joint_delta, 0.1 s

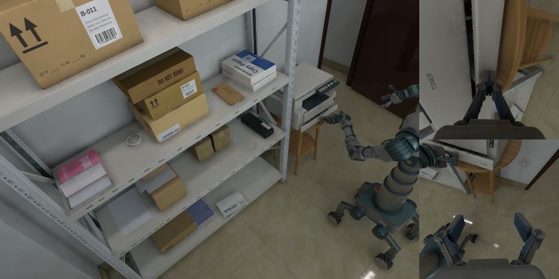R joints 11 98 -32 136 -137 28 46, 424 -331 175, 65 28 -70, 41 -91 1, 96. L joints 37 -8 -39 66 -24 -54 139, 674 -35 42, 82 -2 -57, -57 -1 -82, 0. Torso joints 320. Base. Camera -265 1379 1581, 64 -28 -72, -55 -82 -16

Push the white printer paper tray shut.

R500499501500501501499500 L503499501494500503500500 B500500500
